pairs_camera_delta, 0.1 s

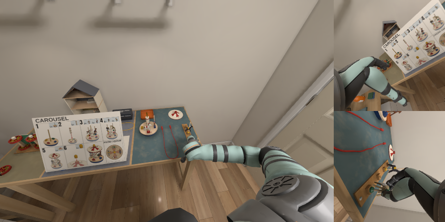R 174 204 690, 52 49 70, -24 -71 67, 6, tips 13 29 104, 18 46 106, 4 48 106. L -549 176 289, -2 78 63, 40 58 -71, 81, tips 13 10 103, 18 -89 104, 3 -90 105. Base. Camera 653, 2 -78 -63

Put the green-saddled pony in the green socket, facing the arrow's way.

R: position x=-1 y=-4 z=-3 grip=-6 thumb thumb_x=+0 thumb_y=+3 thumb_z=-1 index index_x=+0 index_y=-2 index_z=-1 middle middle_x=+0 middle_y=+0 middle_z=+0 | L: position x=+0 y=+0 z=+0 | base forward=+0 left=+0 turn_left=+0.0
